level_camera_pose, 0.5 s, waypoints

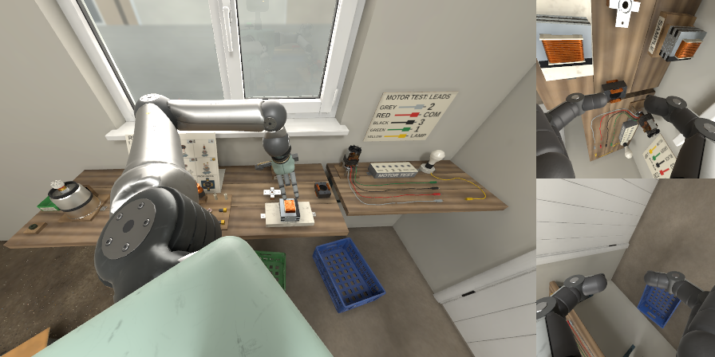R 642 539 -151, 63 76 14, -63 61 -49, 38, tips 0 -29 129, 23 103 129, 0 27 131, -23 103 129. L 73 473 532, 21 88 43, -13 -42 90, 37, tips 0 28 129, 23 -102 129, 0 -27 130, -23 -103 129. Base. Head 52 43. Camera 690, 0 69 73, 100 0 0
R660635212563576514437561451038t500500500i500500500m500500500r500500500 L518618383521588543487458590037t500500500i500500500m500500500r500500500 B500500500 E500500

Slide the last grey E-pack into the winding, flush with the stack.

Ri500499500 L522608388528577557483445582037
